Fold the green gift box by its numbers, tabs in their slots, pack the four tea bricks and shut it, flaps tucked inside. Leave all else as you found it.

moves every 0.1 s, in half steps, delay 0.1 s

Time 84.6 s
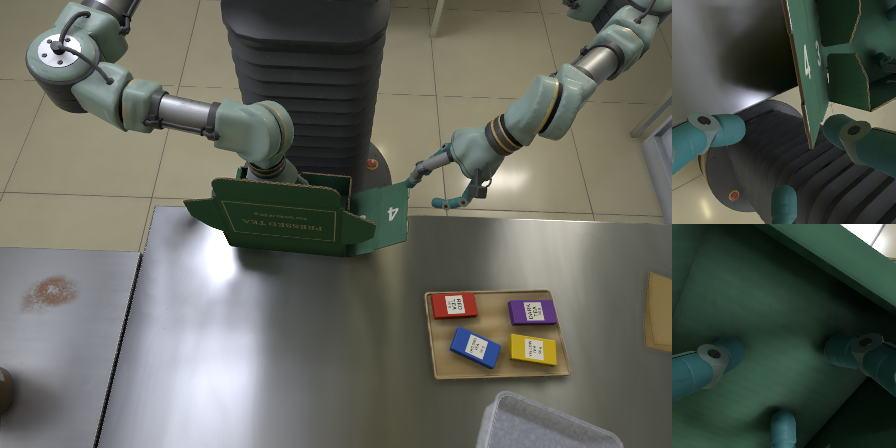C564 R475693354500600500509500600059t500463647i533518647m467519647e407623371 L545674356442581497421442480057t500537647i532482646m469482647e622624412

L528584481465548510500
Rt500500499i501503502m501501501 L483570492474532511500
Rm501500500 L445540501488518517500e484530480
Ri500503501m502500500 L423504507495508522500
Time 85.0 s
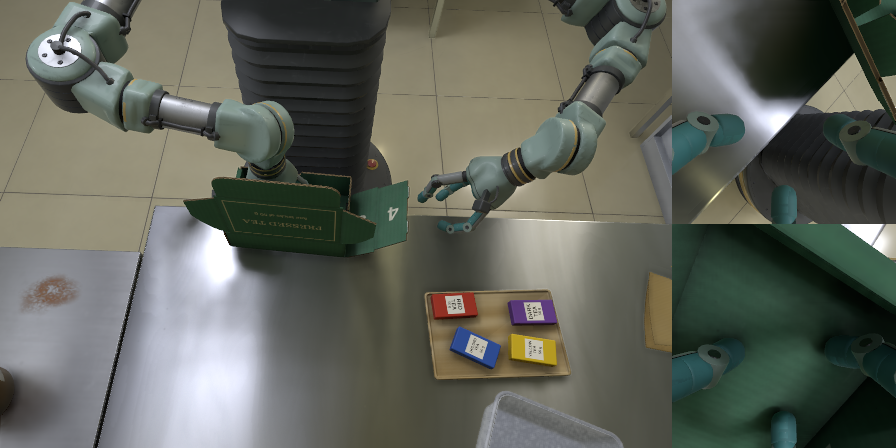C564 R475693354500600500509500600059t500463647i533518647m467519647e407623371 L549686353435576498425435512057t500537647i532482646m469482647e623629415

L420478509500504520500
L422462509500502516500
Ri499503501m503500500 L425454507501500510500
L425454507501500506500
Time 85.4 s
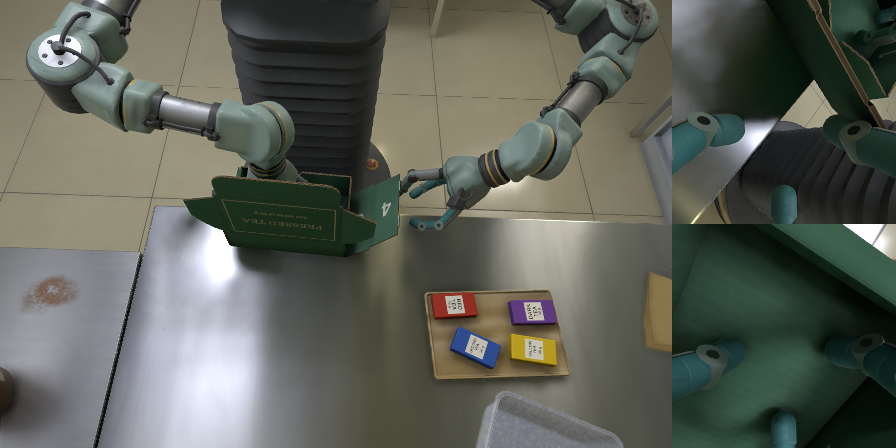C564 R475693354500600500508500600059t500463646i533518647m467519647e407623371 L536683354427568499433427514057t500536647i532482646m469482647e620632411

L423458507
Rt500501501i498503502m504499501 L423466507
L423474507
Ri497502502 L427486507498500496500
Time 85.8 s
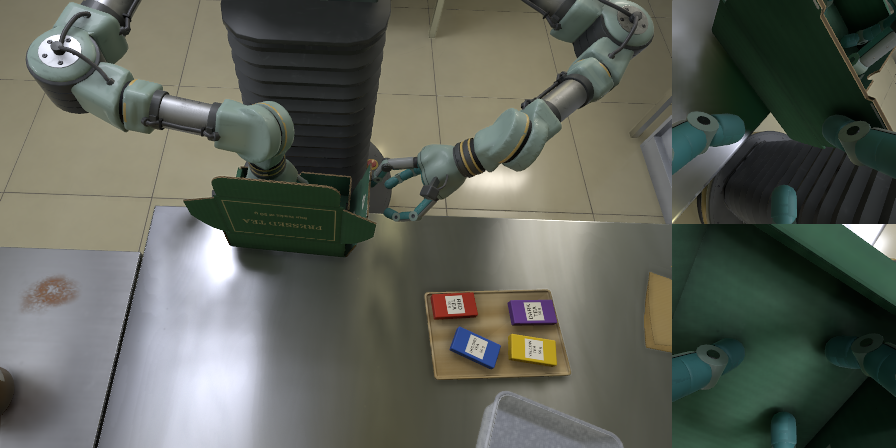C564 R475693354500600500508500600059t500464647i533519647m467519647e407623371 L524677355425567500434426513056t500536647i532482646m469482647e617633406

Ri497502501m505499500 L431496508499500492500
L439508507498498484500
Ri496502501m506499499 L447514506499498476500
L459516505498496469500t500503501
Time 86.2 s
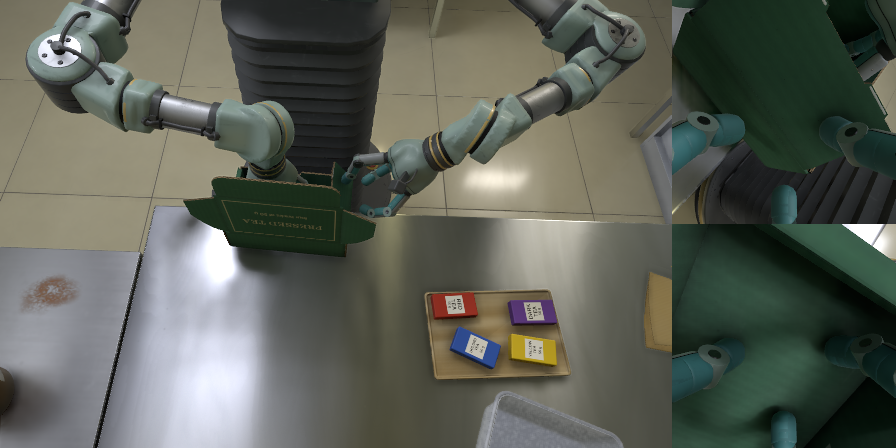C564 R475693354500600500508500600059t500464647i533518647m467519647e407622371 L513677356429571499430430514055t500534646i532482646m469482647e612633399

L467518506498496466500t500504501
Ri496502501 L479522508497496461500t500504501
Ri496502501 L485526508495496459500
Rt500501499m501499500 L487530508492494453500t500503501m499502500
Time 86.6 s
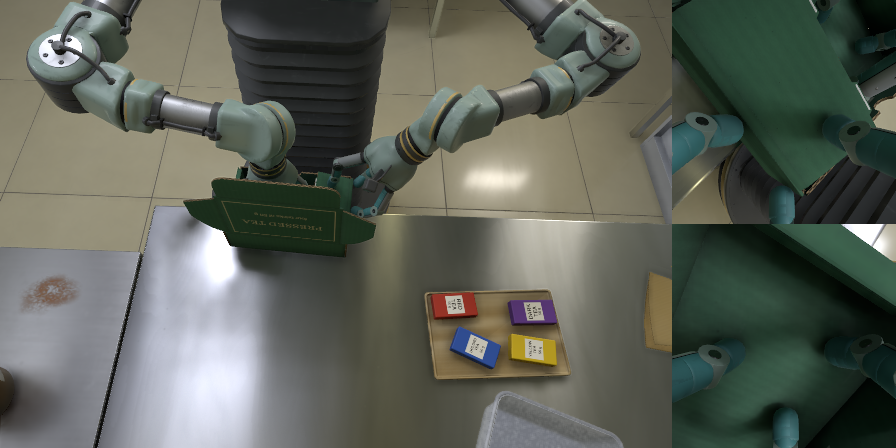C564 R475693354499600500508500600056t500464647i533519647m471518646e407622371 L509679357442581497419443513057t500536647i532481646m469480647e605630391

Ri495502500m500499500 L487530507488494448500i499502500e431458435
L489528505486494450500t500501500
Rm499500500 L492524503485494456500i497503501
Rm499500501 L496520502488494464500t500499499i494505500
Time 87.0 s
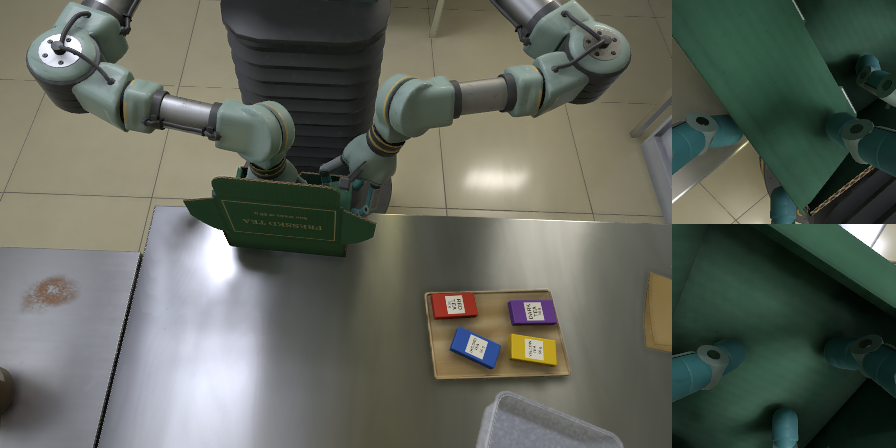C564 R474693354499600500508500600056t500464646i532518646m471518646e407622371 L508685357469594489405471513059t500538647i531481646m469481647e595624381

Ri495502501 L500518502491494471500t500492498i494504498m508505498
Rm499500501 L502518500493496475500
L502518500495496475500i496504498m507505498
Rt500500501m498500501 L502516500495496473500t500495500i496503499m505504499
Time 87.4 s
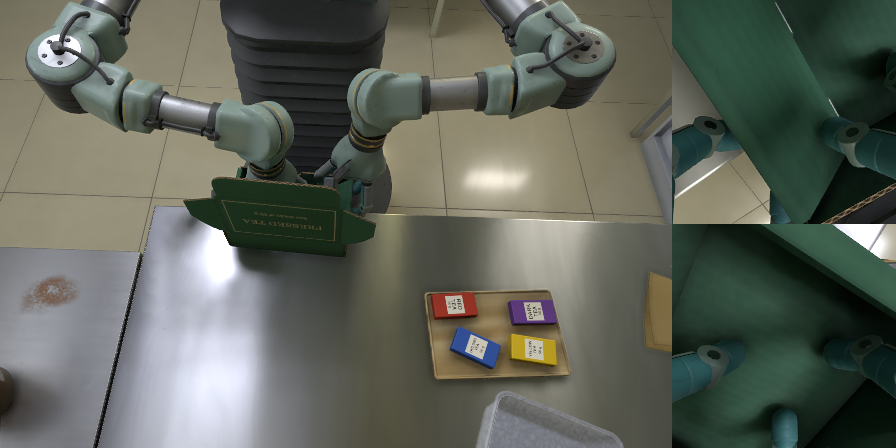C564 R474693354500600500508500600055t500464646i532518646m470518646e407622371 L508688357485597483401487511048t500533645i526483645m474484645e586620375

L502516500495494473500
L504516500495494473500t500496500i497503500m503503500
Ri495501501 L504514500496496479500t500496500i497503500m503503500
Rm497501501 L506510501497498490500t500496500
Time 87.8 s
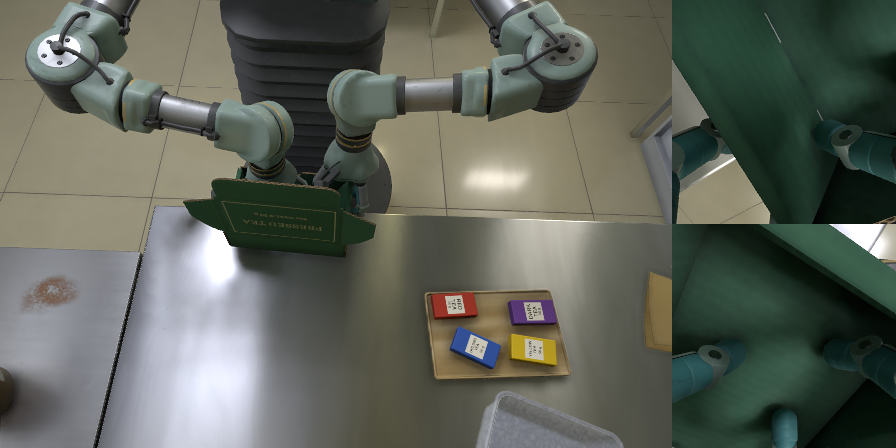C564 R474693354500600500508500600055t500464647i532518646m470518646e407622371 L509690357498598480400500509040t500530645i524486645m477486645e578617371

Rt500499500 L506504501500500502500t500495499i496503499m504503499
Rm497501502 L506500501t500494499i495503499m505504499
Lt500493498i494504498m506504498
Ri496501502 Lt500491498i494504498m506504498
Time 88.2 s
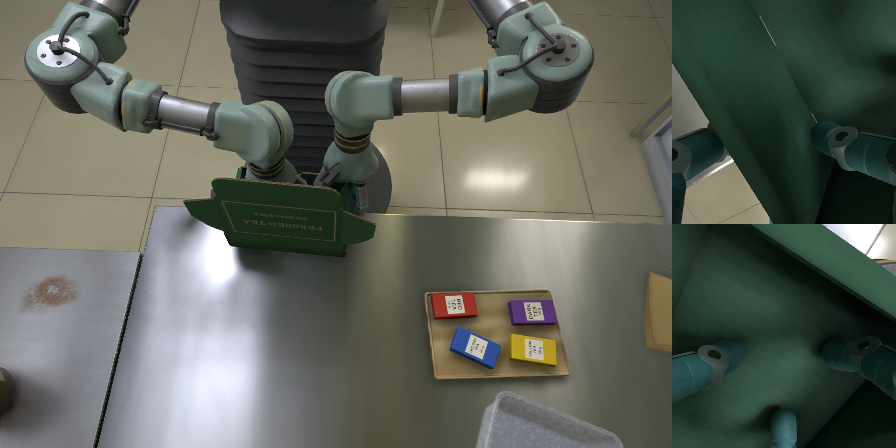C564 R474693354500600500508500600055t500464646i531518646m469517646e407622371 L509691357500598479400502508032t500528646i520488644m481488645e577617370

Lt500490497i494504498m506505497
Rt500499501 Lt500488496i494505497m506506497
Rm497502501 Lt500488496i494506497m507507497
Ri497502501 L504500500500502502500t500488496i491507496m509507496
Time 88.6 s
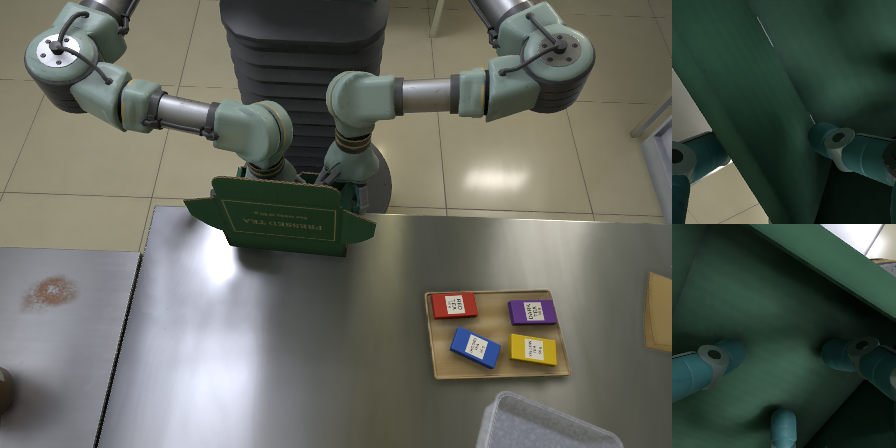C564 R474693354500600500508500600055t500464647i531518647m469517647e407622371 L509691357500598479400502508027t500526646i516489644m484489644e577617370

L504500500501502508500t500487495i491507495m510507495
L506500501500504514500t500486495i491507495m509508495
Ri498502501 L508498501502504518500t500485494i492508495m508508495
Rm496502501 L508498501502504520500t500484494m507509495
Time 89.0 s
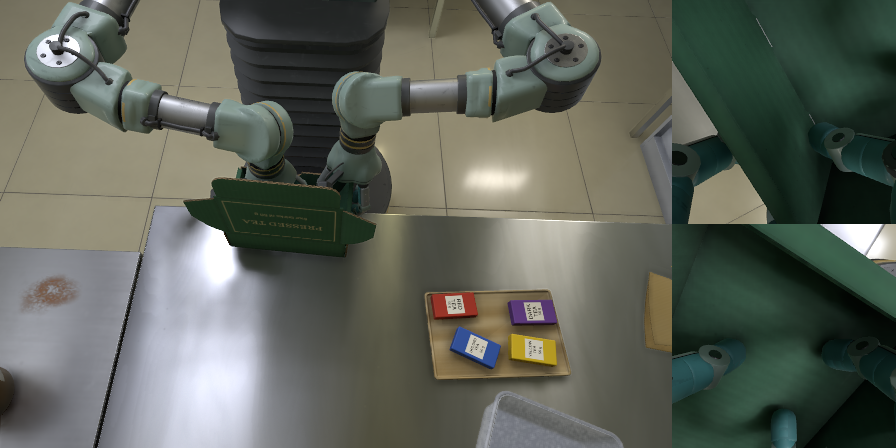C564 R474693354500600500508500600055t500464647i531518647m469518647e407622371 L509691357496598479400498509023t500526646i513490643m488490643e580618372

Rt500498500 L508496501502504520500t500482493i493508496m507509495
L508496501500504520500
Rm496503501 L508496501500504520500t500480491i494509496m507509495
L508494501500504520500t500479491i488510493m512510492
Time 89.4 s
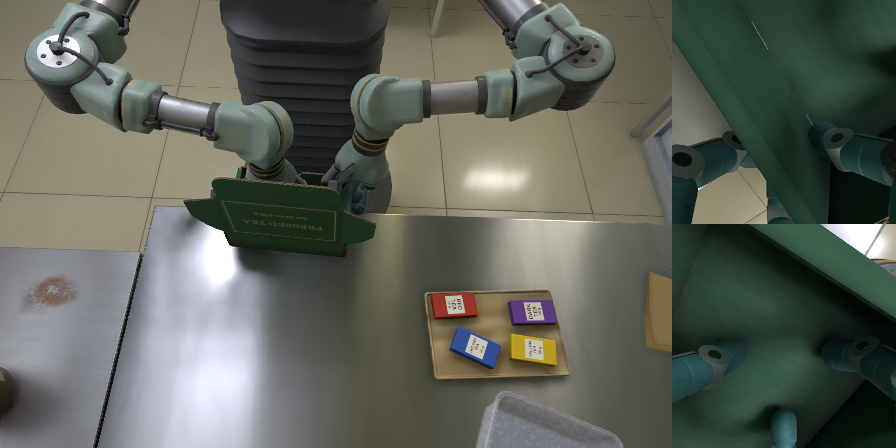C564 R474693354500600500508500600055t500464647i531518647m469518646e407622371 L510691357483597480402486512018t500525646i510492642m490492642e588621376

Ri499502500 L506494501500504520500t500479491i488510492m513510491
L506494501500504520500t500479491i488510492m513510492
L504492500500504518500t500480490i488510491m513510491
Ri499501501m495502502 L504492500500504516500t500482491i486510490m514510490
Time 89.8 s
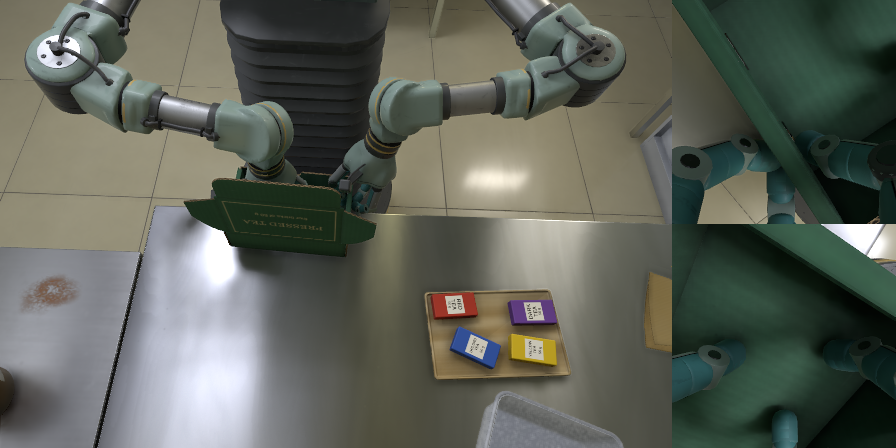C564 R474693354500600500509500600056t500464646i531519646m469518646e407622371 L511691357473594481404475514006t500516644i506494641m495494641e594625381

Lt500481490i485511489m515511489
Lt500480489i484511488m516512488
Rt500497501 Lt500478488i483512487m518513487
Ri499501502 Lt500477487i482513486m519513485
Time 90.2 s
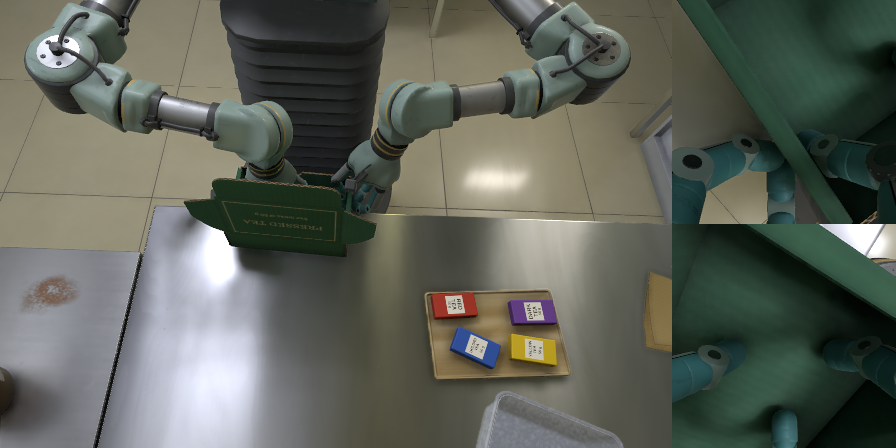C564 R474693354500600500509500600056t500464646i531518646m469518646e407623371 L511691357468593482406470515005t500516645i506495641m495495641e598627383

Lt500476486i481513485m519514484
Li481513484
Rm494503503 L500492498500500500500t500485491i490508491m511509491
L502492496498500498500t500502498i507498501m492498501
L503490494498500496500t500514501i521490505m479490505
Ri500501501 L505488493t500516501i522489505m478489505
Rm493504502 L503476494502500500500t500514502
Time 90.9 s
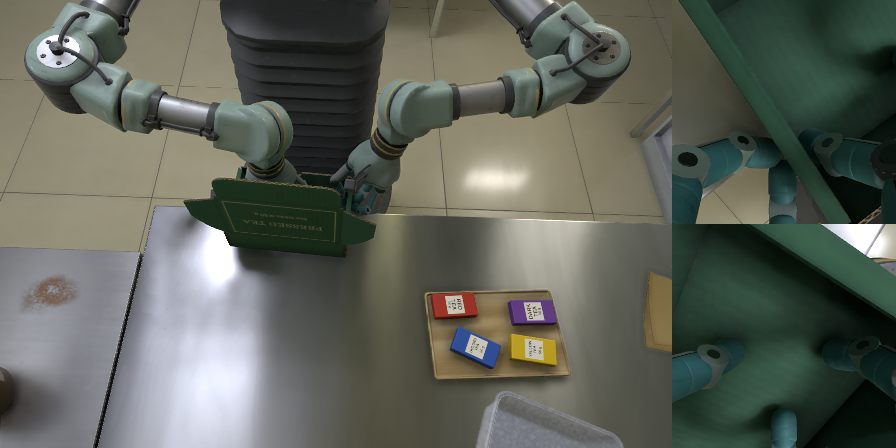C564 R474693354500600500508500600056t500463647i531518647m469517647e407622371 L511690356469593481405472515017t500521645i512492643m488492643e597626383

Ri500502501 L501456492505500505500t500505500i507496501
Rt500498500 L499434492507502509500
L497422490508502513500t500499500m499500500
L495422487509502523500
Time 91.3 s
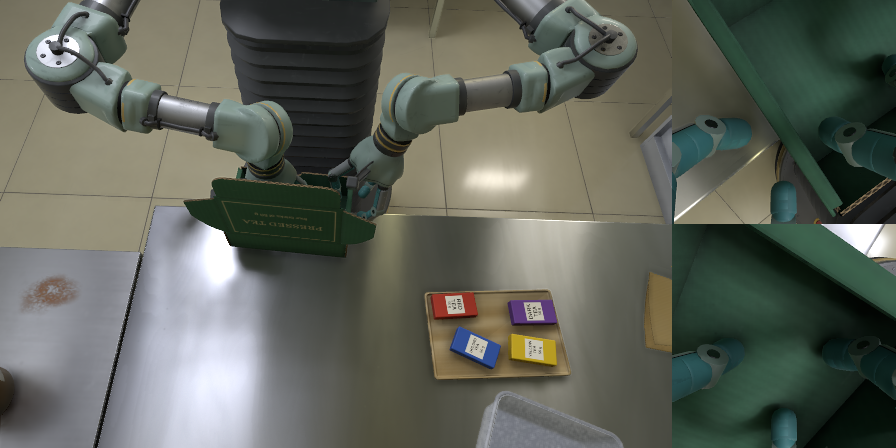C564 R474693354500600500509500600056t500463647i531518647m470518647e407623371 L512684355467593483406470515049t500533646i528484646m473484646e598622383

Rm492504501 L494432483510500533500t500497500i497502500m503502500
L492458485509494543500t500488500i491506500m510506500
Rt500499500 L486482486510488550500t500488500i490506500m510506500
Ri501502502m492505502 L483498488510484550500t500488500i490506500m510506500
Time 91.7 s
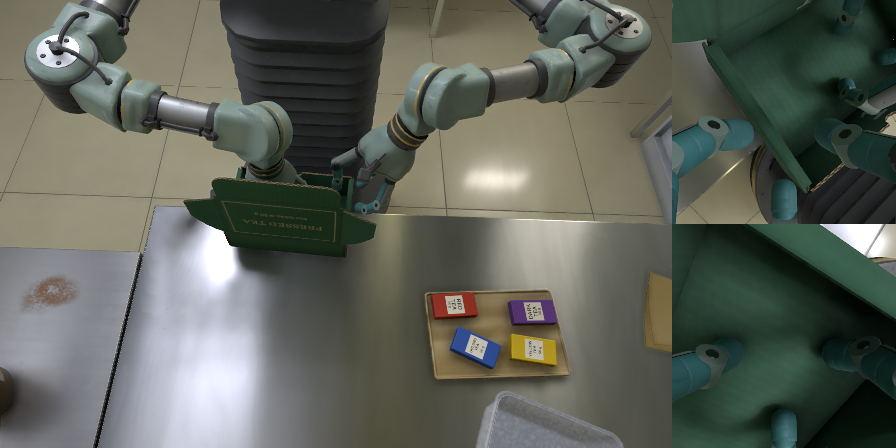C564 R474693354500600500509500600056t500463646i531518646m469518647e407623371 L511673353455589487411457514045t500531647i526485646m474485646e603621387

L481504488511482544500t500488500i490506500m510506500
L487504492506488531500t500497499i497502499m503502499
Rt500500501 Lt500488494i485508492m515509492
Rm494503502 Lt500497500i496502500m504502500
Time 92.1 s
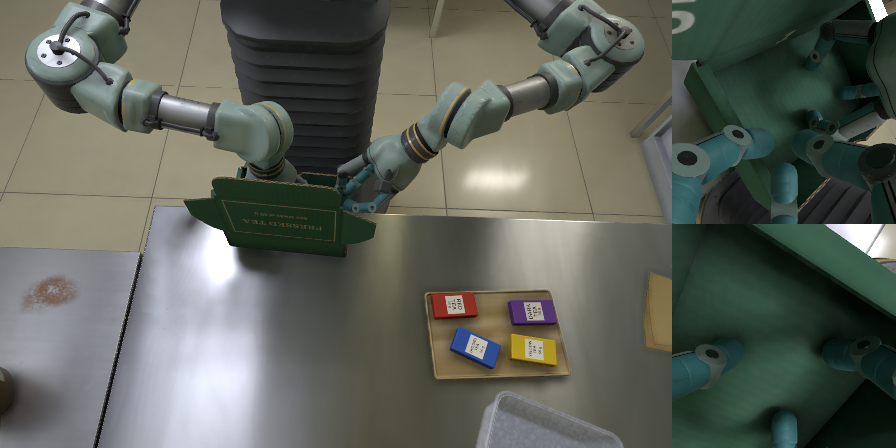C564 R474693354500600500509500600058t500463646i531518646m468519646e407623371 L507672351433573487426433502014t500514647i514492646m487492647e607630393

Lt500491497i490506495m511506495
Rm495502502 Lt500485491i481511486m519511486
Lt500501500i500500501m500500501
Rm496501501
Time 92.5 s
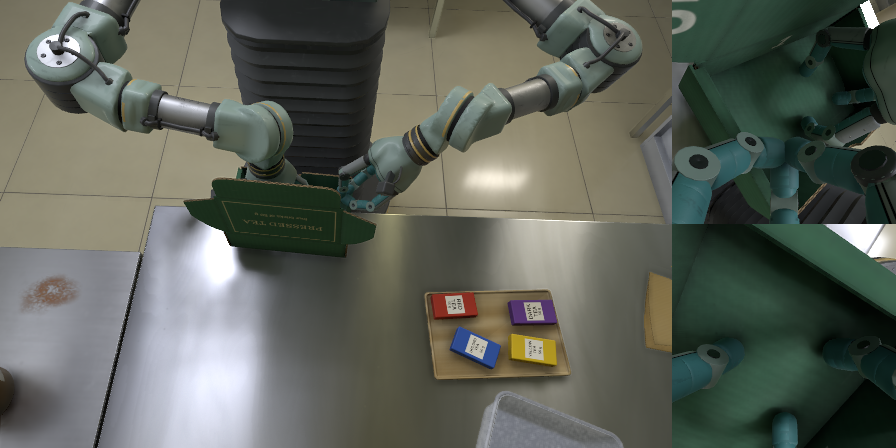C564 R474693354500600500509500600059t500463647i531518647m466520647e407623371 L507672350431571487428431502000t500507643i506497643m494497643e608631394

Rm497500501 L498502500m499499501
Rm498500501 L494514499t500502501i501499501m500499500
Rt500501500 L492526499t500494497i491505494m510505494
Rm499499501 L492532501t500487493i483510488m517510488
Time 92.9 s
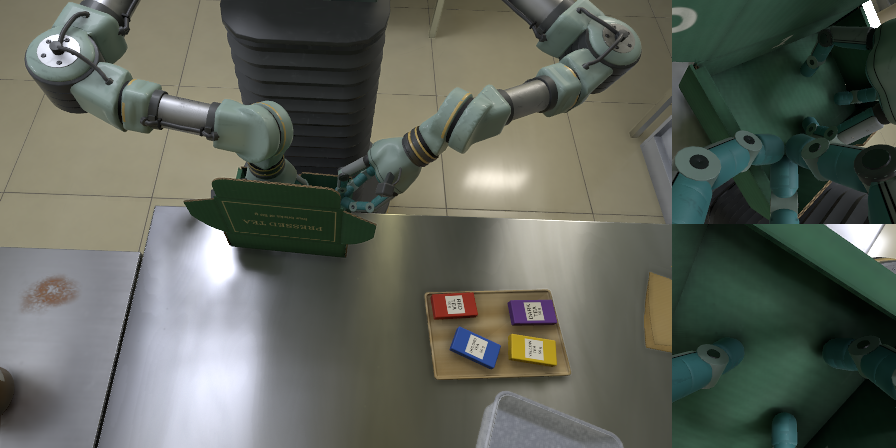C564 R474693354500600500509500600059t500463647i531518647m466520647e407623371 L507674350431571487428431502002t500510645i508496645m493496645e608631394

L494530501i483509488m517510488
Ri501502501m500499501 L496526502t500504502i503497502m497498502
Rm500498501 L496524502t500502501i501499501m499499501
Rm500498501 L496528502
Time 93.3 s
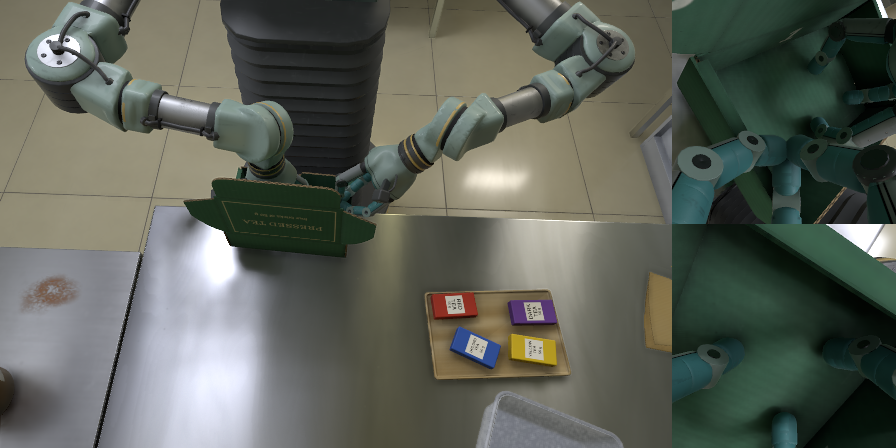C564 R474693354500600500509500600059t500463647i532518647m466520647e407623371 L506678350431571487428431502000t500511645i508497644m494499644e607634394

Rt500501499m500498501 L492530501
Rm500498501 L492530501t500498499m499495501
Rm500499501 Lt500498499
Ri499504501
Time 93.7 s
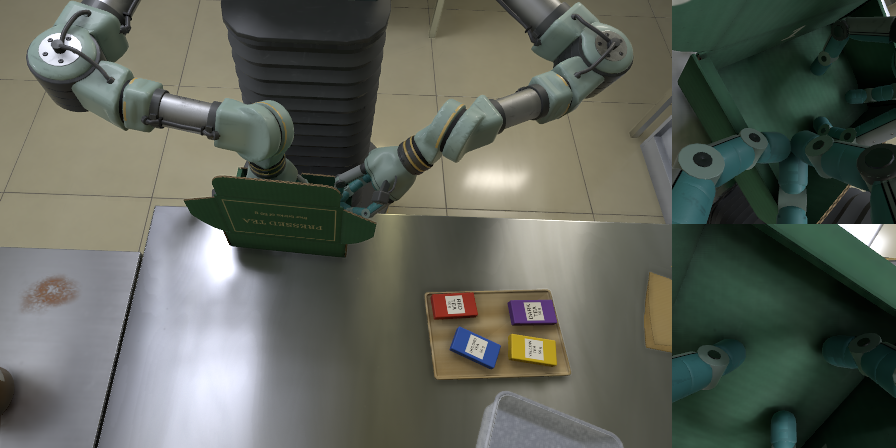C564 R475693354500600500508500600057t500464646i533517646m467518647e407623371 L506679350431571487428431502003t500514646i508500644m494504643e606635393

Rm501499501 Li499496501m499491502
hold
Rm502498501 Lt500497498i499495501
Ri499504502 L502520502m499490502
